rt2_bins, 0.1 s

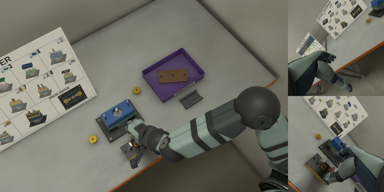R 499 -38 92, 1 5 -100, 97 -25 0, 58, tips 12 4 104, 18 74 106, 3 74 105, -11 74 103. L 438 353 172, 0 0 -100, -100 0 0, 81, tips 13 10 103, 18 -89 104, 3 -89 105, -11 -90 102. Base. Camera 242 156 1039, 32 -31 -89, -76 -65 -5

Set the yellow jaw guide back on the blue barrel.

0 128 128 122 128 128 128 71 128 128 128 128 128 128 128 128 128 128 128 128 128 128 128 128 128 128 0 128 128 128 128 128 128 128 128 128 128 128 128 128 128 128
